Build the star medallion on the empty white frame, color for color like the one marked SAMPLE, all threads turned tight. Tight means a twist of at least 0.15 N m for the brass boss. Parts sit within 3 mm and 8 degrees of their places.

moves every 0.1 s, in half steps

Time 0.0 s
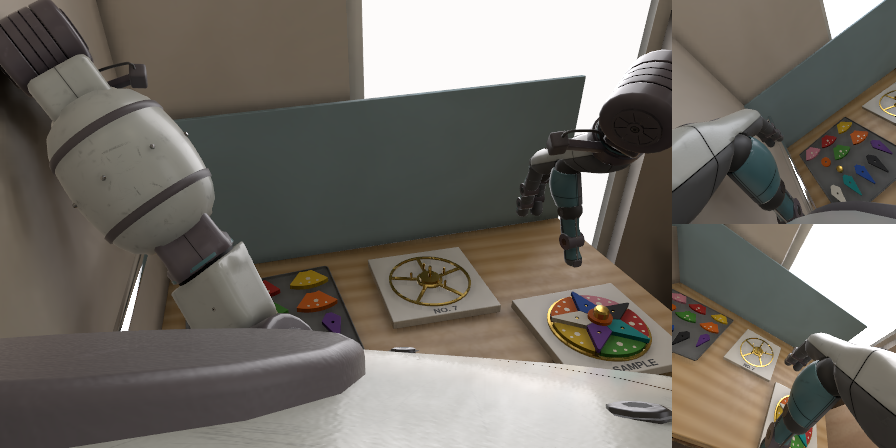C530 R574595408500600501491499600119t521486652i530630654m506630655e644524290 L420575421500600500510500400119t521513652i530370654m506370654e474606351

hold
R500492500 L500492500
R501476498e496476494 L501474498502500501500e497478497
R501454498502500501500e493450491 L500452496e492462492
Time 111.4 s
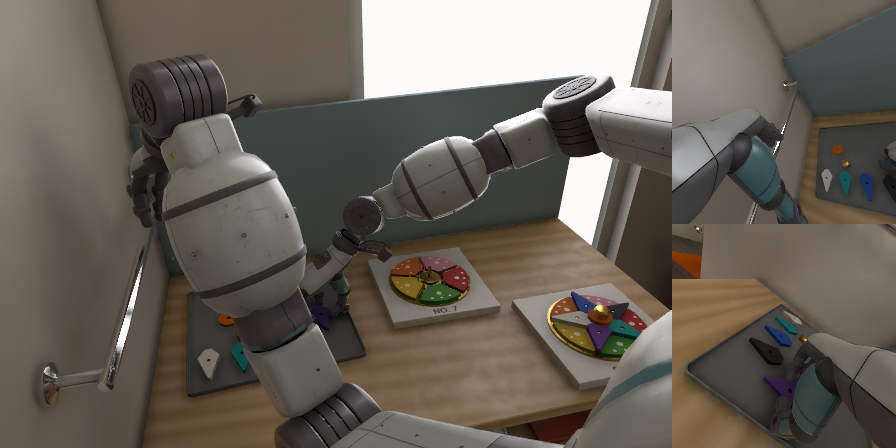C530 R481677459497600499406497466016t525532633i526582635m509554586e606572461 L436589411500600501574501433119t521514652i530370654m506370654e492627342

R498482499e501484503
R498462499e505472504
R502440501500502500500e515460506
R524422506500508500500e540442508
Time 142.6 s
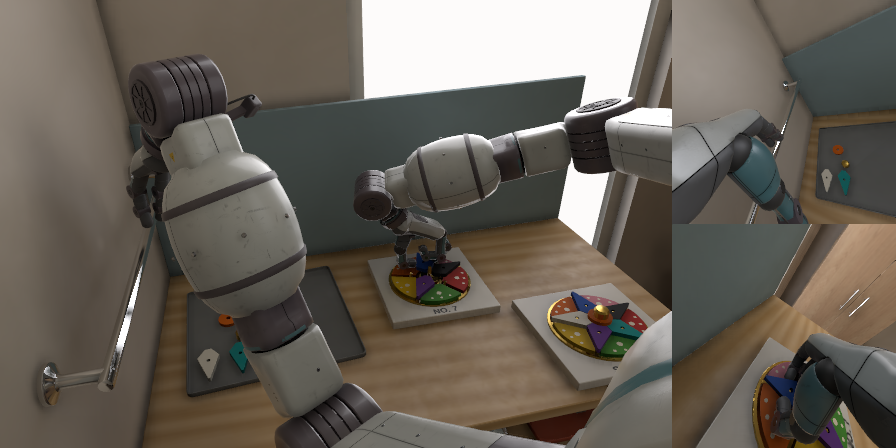C530 R542670493504600501599496517015t524532633i526582635m509554587e615581459 L436589411500600500574500433119t521514652i530370654m506370654e493627342

hold
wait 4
Ri500499500m500500499
Ri500499500m500501500
Rt500499500i500501500m500500501
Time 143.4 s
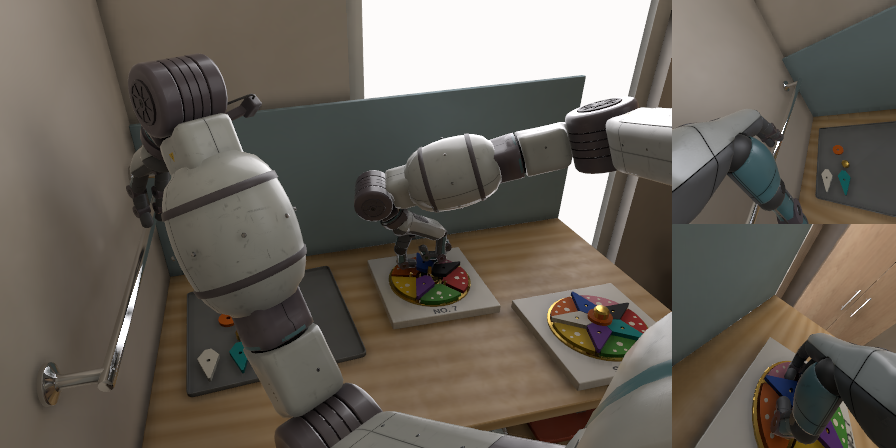C530 R542670493503600501598496517015t524532633i526582636m509555587e615581459 L436589411500600501574501433119t521514652i530370654m506370654e493627342

Rm500500501
Rt500498500i500502500
Rt500498500
Rt500494500i499506500
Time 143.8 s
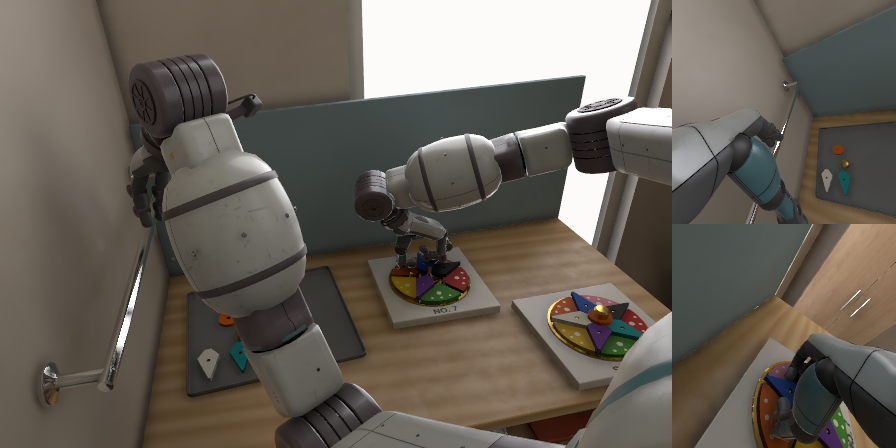C530 R543671493504600501598496517018t524530633i526583635m509554588e615581459 L436589411500600501574501433119t521514652i530370654m506370654e493627342

Rt500493501i499508500m500500502
Rt500494501i499508500m500500504
Ri499505500
Rt500497501i500500499m500500503
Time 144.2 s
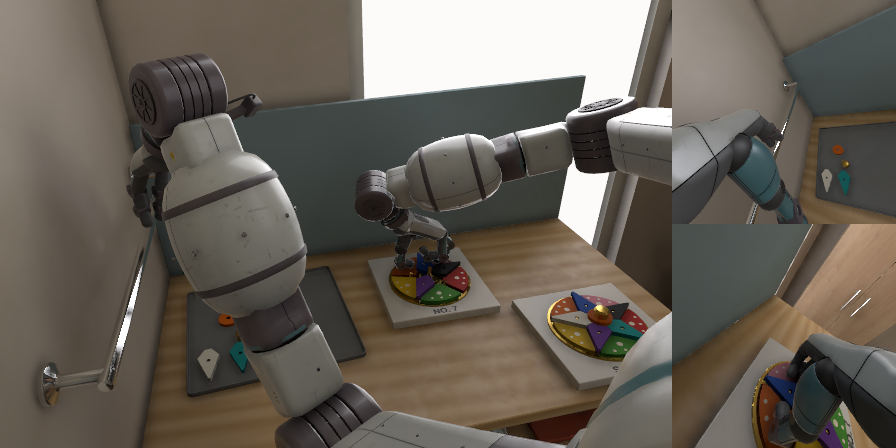C530 R543670493503600501598497517028t524525633i525592635m509554592e616581459 L436588411500600501574501433119t521514652i530370654m506370654e493627342

Ri500498500
Ri500497500
Rt499499500
Rt499500501i500499500
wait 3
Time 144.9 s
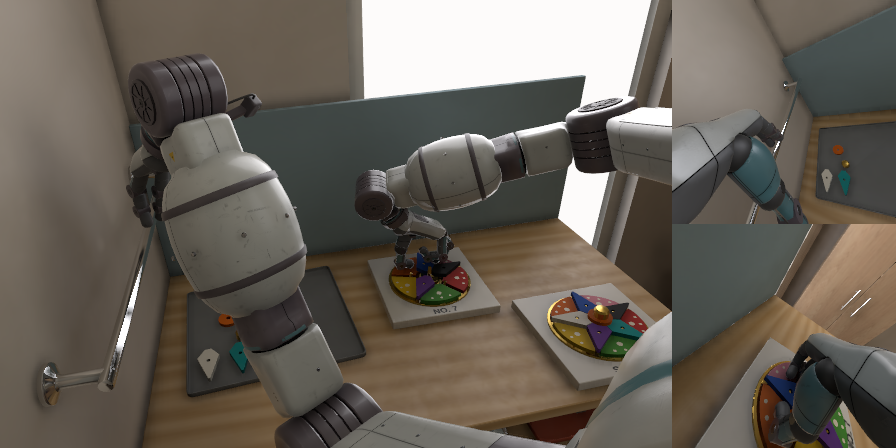C530 R542670493503600501599497517026t524525634i525589635m509554593e616581459 L436589411500600501574501433119t521514652i530370654m506370654e493627342

Rt500500501
hold
Rt500501500
R500496500
R500470500
R496442498500496500500
R474432485500476500500t500501500e505464509
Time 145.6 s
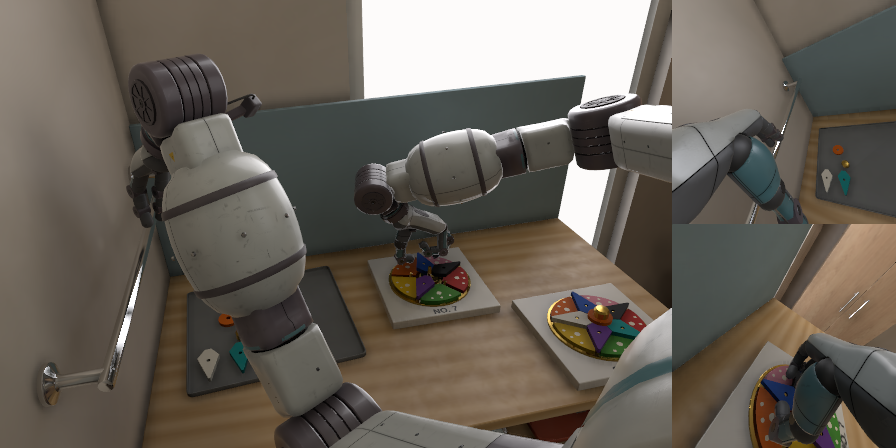C530 R542665493503600501598497518025t524526634i525589635m509554593e617579460 L436588411500600501574501433119t521514652i530370654m506370654e492627342

R450446468500454500500e492466508
R428472454500434500500t500501500e480476507
R417492450500424500500e475486502
R414506446498420499500e473490502
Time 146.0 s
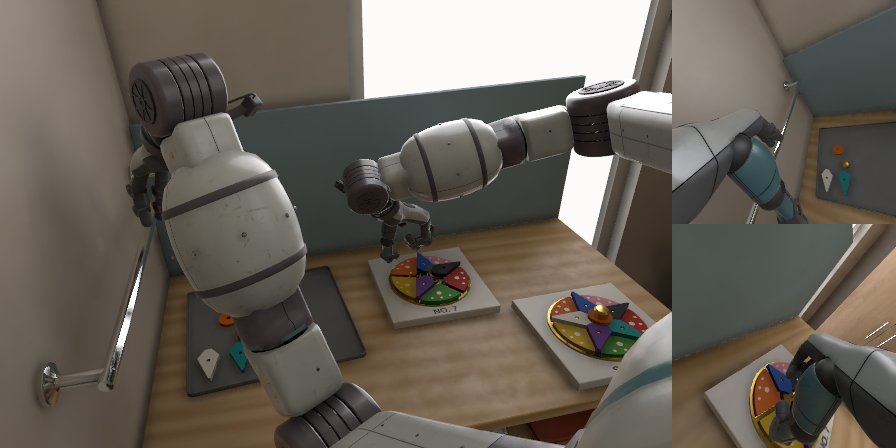C530 R532657487503600502586497550024t524527634i525589635m509554593e614573461 L436588411500600501574501433119t521514652i530370654m506370654e492627342

R412508445500418500500e476490501
R412506447499418502500e478490501
R412506447499418502500e482490501
R412506447499418502500e484490502
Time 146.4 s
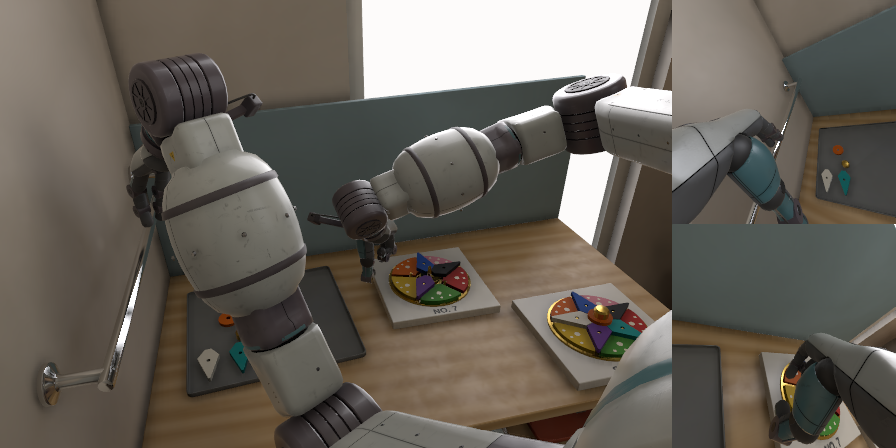C530 R512659474502600503538496592024t524527634i525589635m509554593e608571461 L436589411500600500574501433119t521514652i530370654m506370654e492627342

R412506447499418502500e487488501
R412508447498418504500e489490500
R412506447498418504500e489490500
R412508447498418504500e487492501
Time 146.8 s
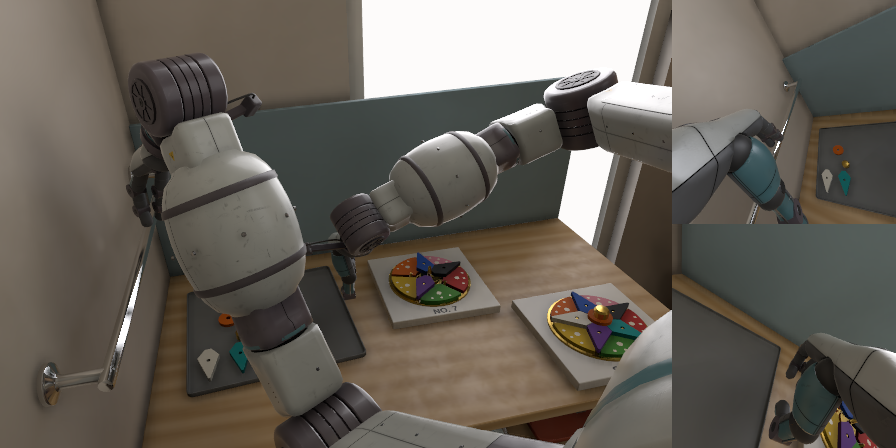C530 R493660463501600504482496598024t524527634i525589635m509554593e605569461 L436588411500600501574501433119t521514652i530370654m506370654e492627342

R410508447498418504500e485492500
R409508448498418504500e480492500
R408502450497420503500e473488497
R410508447497420503500e465488496
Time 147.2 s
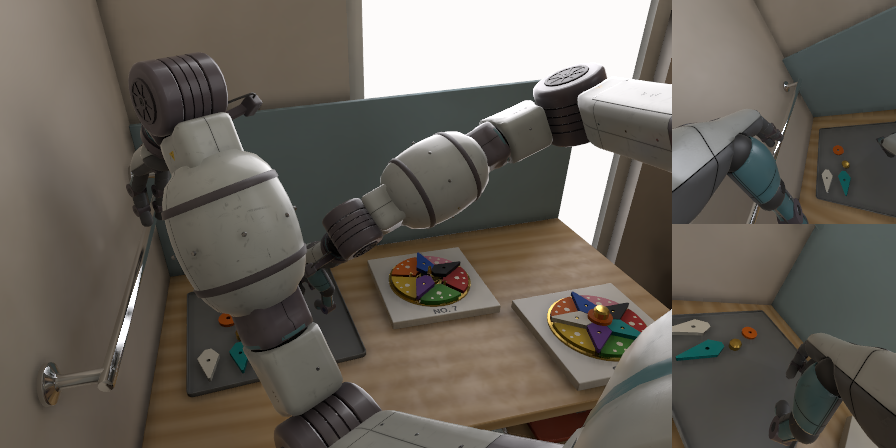C530 R475661452499600503431497572024t524527634i525589635m509554593e599567461 L436588411500600500574501433119t521514652i530370654m506370654e492627342

R409506448497418503500e452482495
R410506447497418503500e436472492
R411506449497420503500e421464486
R424502459497434503500e423460482
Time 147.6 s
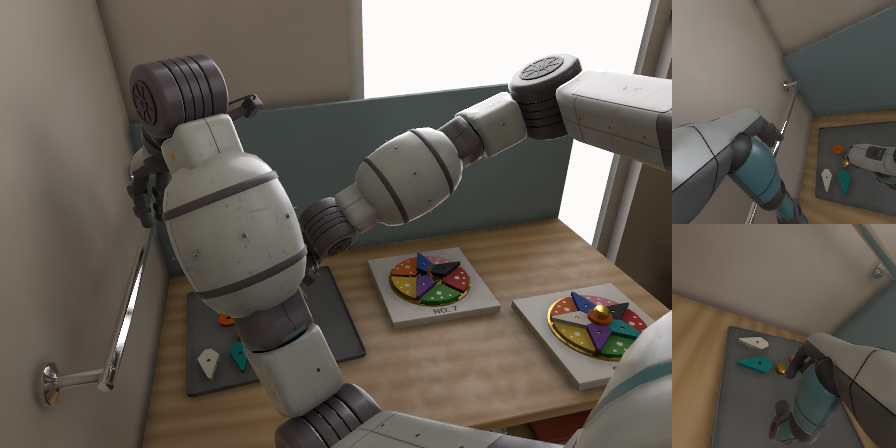C530 R457663441498600502403497523024t524527634i525589635m509554593e586561459 L436589411500600500574501433119t521514652i530370654m506370654e492627342

R441502471497450503500e430464481
R454506474497460501500e436472482
R456506477499462502500e441486481
R457520478499464502500
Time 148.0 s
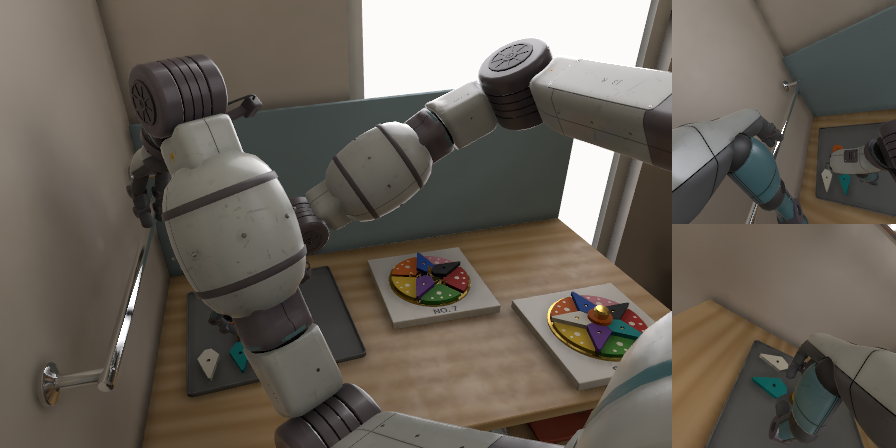C530 R446664435497600500401497490024t524527634i525589635m509554593e572555455 L436589411500600501574501433119t521514652i530370654m506370654e492627342

R463540480497468501500
R478540486497480501500
R489518495499492502500
hold
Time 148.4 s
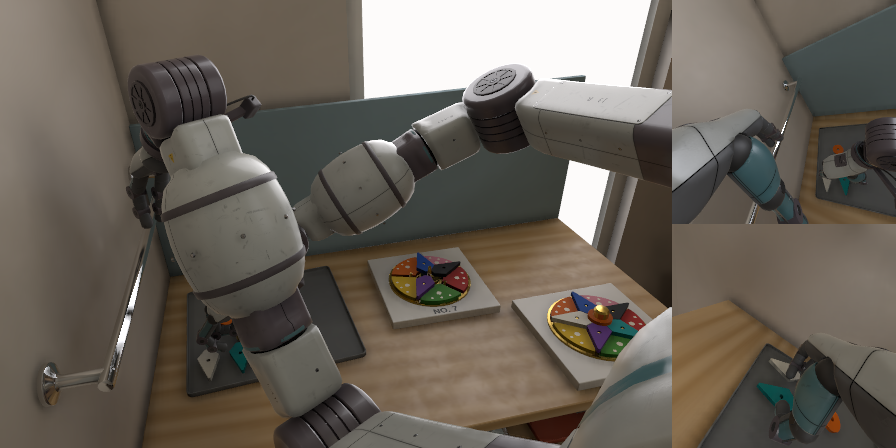C530 R441670432496600499403496475024t524527634i525589635m509554593e568564453 L436589411500600500574501433119t521514652i530370654m506370654e492627342

hold
hold
hold
R502514501
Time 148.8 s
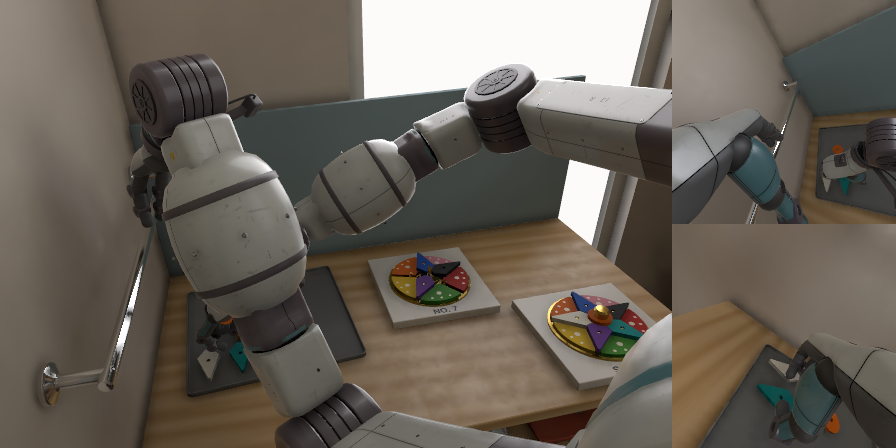C530 R441670431496600499403496475024t524527634i525589635m509554593e568564453 L436588411500600501574501433119t521514652i530370654m506370654e492627342

R507530499
R508536497
R503524499e493510495
R500514500
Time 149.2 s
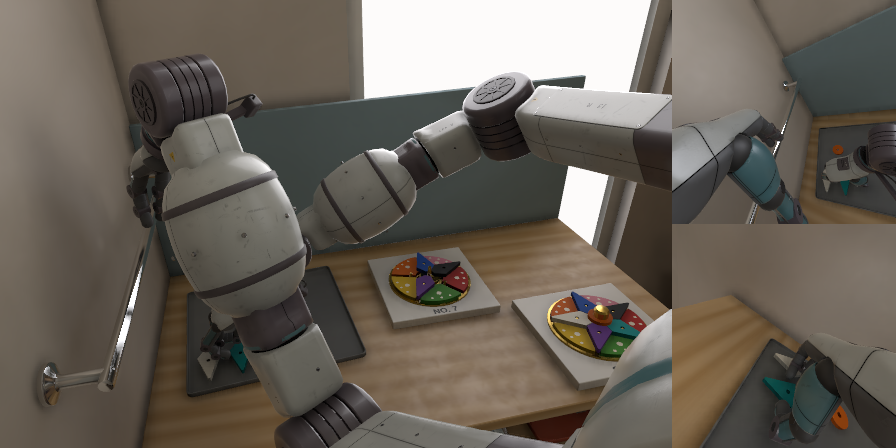C530 R442675431496600499403496475024t524527634i525589635m509554593e567568452 L436588411500600501574501433119t521514652i530370654m506370654e492627342

R500508500
R503506499
R506502502
R511498505
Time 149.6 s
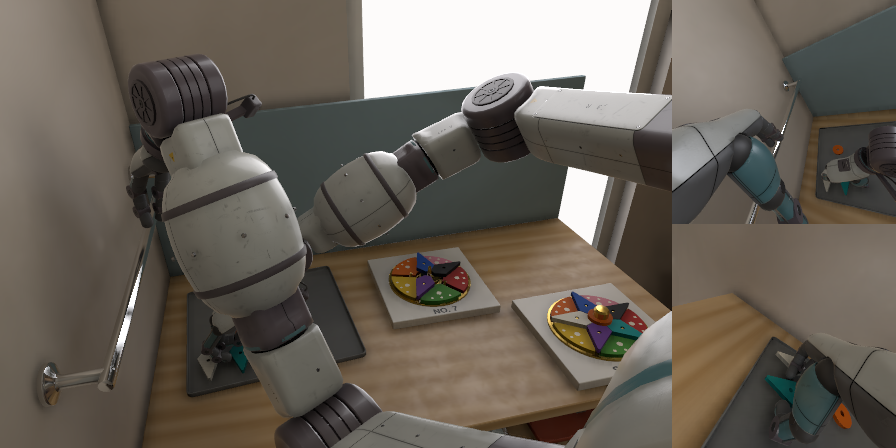C530 R442677431496600499403496475024t524527634i525589635m509554593e568568452 L436589411500600501574500433119t521514652i530370654m506370654e493627342

R517500505
hold
R506500500
hold
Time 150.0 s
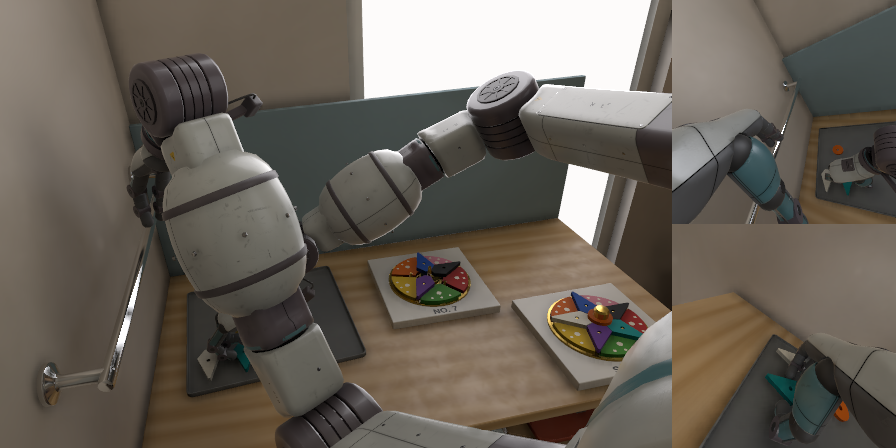C530 R445676432496600499403496476024t524527634i525589635m509554593e570567453 L436588411500600501574501433119t521514652i530370654m506370654e493627342

hold
hold
hold
R490500502
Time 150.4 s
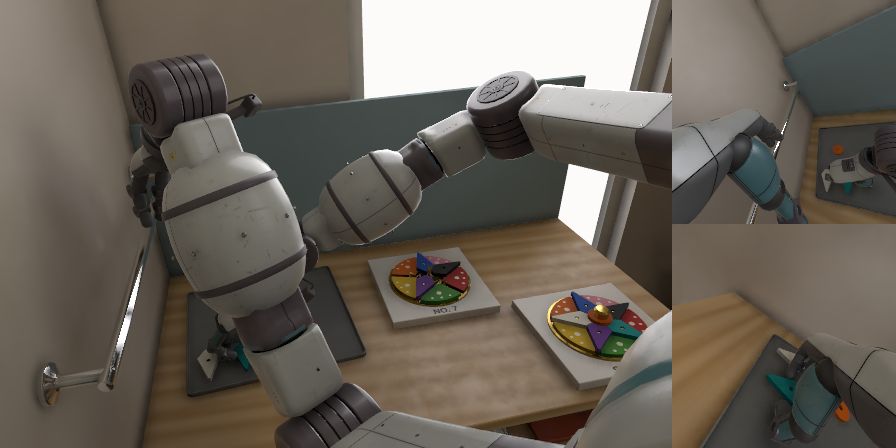C530 R445676432496600499403496475024t524527634i525589635m509554593e570567453 L436589411500600501574501433119t521514652i530370654m506370654e493627342

R483500504500502500500
R486506503
R495510502
hold
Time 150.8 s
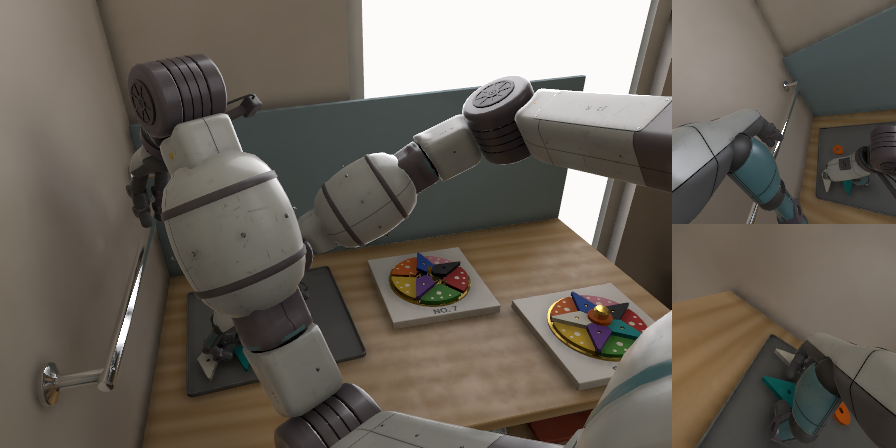C530 R442677432496600499403496476024t524527634i525589635m509554593e568569452 L436589411500600501574501433119t521514652i530370654m506370654e493627342

R502504501
hold
R500502500501502498500
R500502500
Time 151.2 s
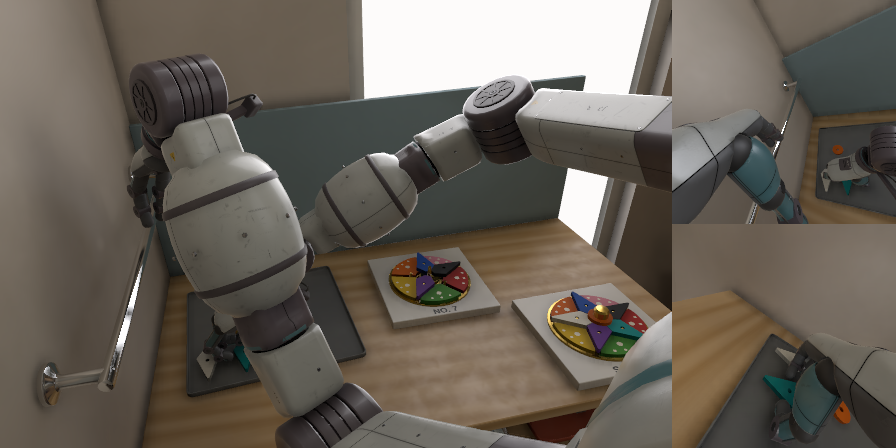C530 R443678432496600499403496477024t524527633i525589635m509554593e568569452 L436589411500600501574501433119t521514652i530370654m506370654e493627342

hold
Rt500501500i500499500
Rt500505500i501495500
hold
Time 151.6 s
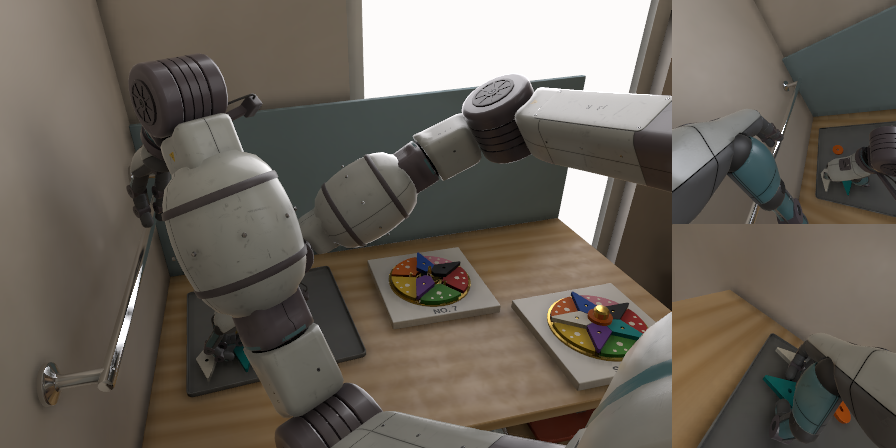C530 R443678432497600499403497477020t524529633i525586635m509554593e567568452 L436589411500600501574501433119t521514652i530370654m506370654e493627342

Ri500495500
Rt500502500i500495500
Rt500502500i500495500
Rt500499500i500499500m500500499
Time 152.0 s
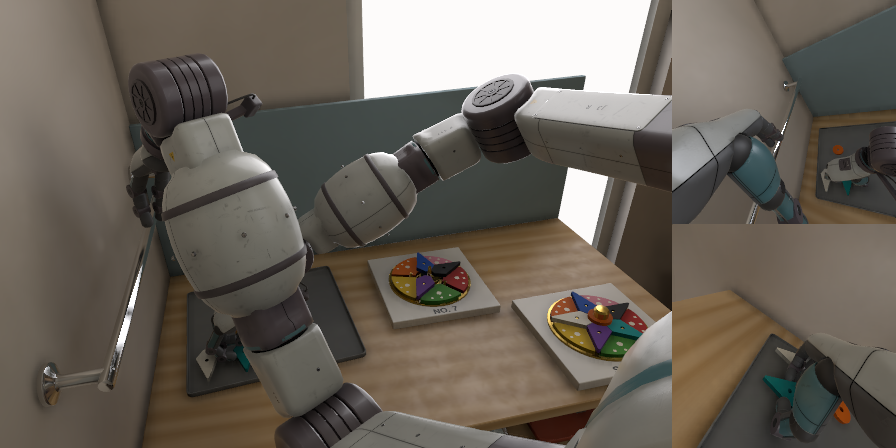C530 R443678432497600499403497477016t524531633i526582635m509554593e567568452 L436588411500600501574501433119t521514652i530370654m506370654e493627342

Ri500500499m500500497
Rt500502499i500498499m500500496
R500494500m500500496
R500482500m500500497
R499458502m500500498e506470507
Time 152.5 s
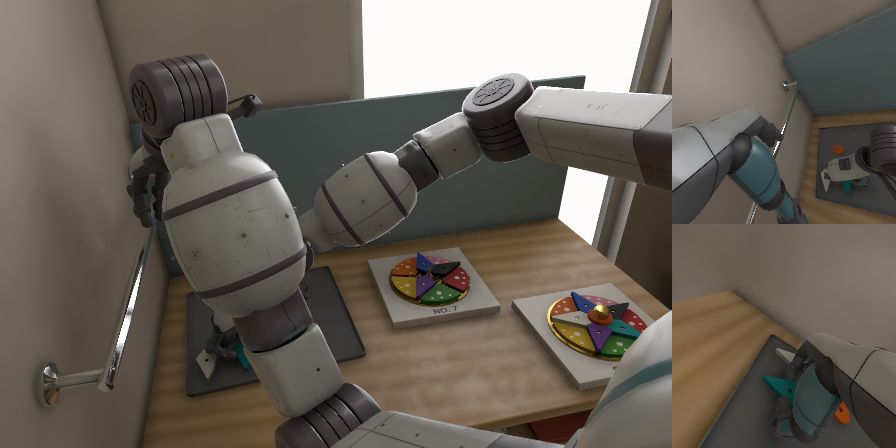C530 R443676432497600499403497477016t524532633i526582635m509554588e568567452 L436589411500600501574501433119t521514652i530370654m506370654e493627342

R501438503e511456511
R517422507500496500500m500500499e532452518
R540422513500494500500e554458525
R572444526500490500500e583476531
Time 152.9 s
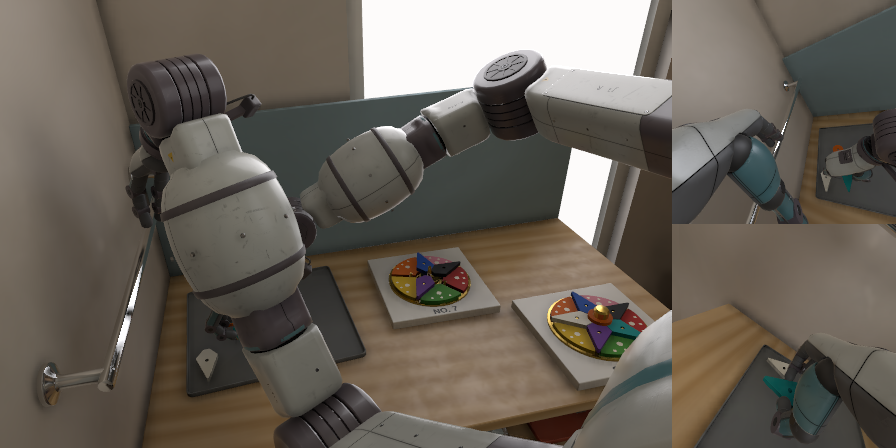C530 R446662434496600500403496475016t524532633i526582635m509554586e574558456 L436589411500600501574501433119t521514652i530370654m506370654e492627342

R594474533498486499500e600500530
R609498540496484498500e610518527
R610500542498484499500e611520521
R609502540498484499500e610520516
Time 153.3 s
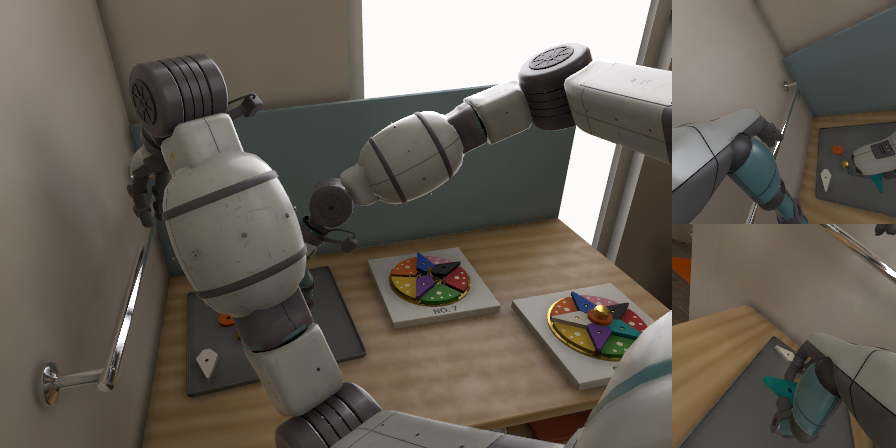C530 R466659442496600499406496466016t524532633i526582635m509554586e595559461 L436589411500600501574500433119t521514652i530370654m506370654e493627342

R610500538498484499500e606520510
R610504538498484499500e604520505
R608500542498484499500e600514501
R609502540499484497500e595512497
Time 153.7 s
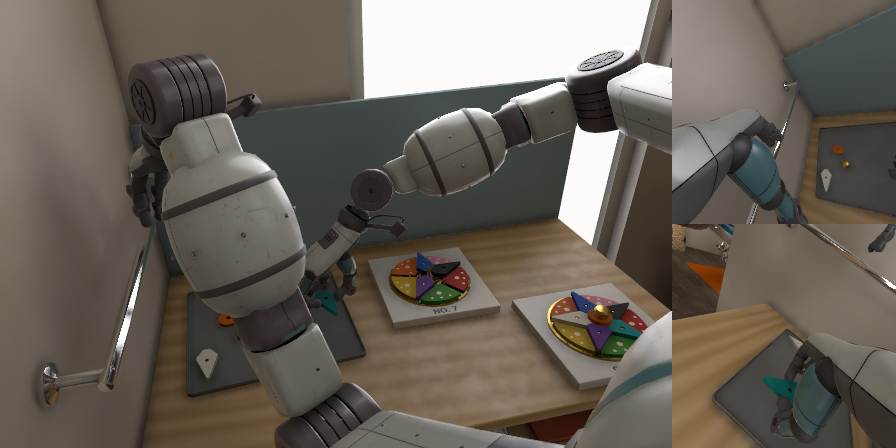C530 R488659449496600499411496455016t524532633i526582635m509554586e616562463 L436588411500600501574501433119t521514652i530370654m506370654e492627342

R609502540499484497500e592510493
R609502540499484497500e589506490
R609500540498484499500e585502488
R609502540498484499500e582502487
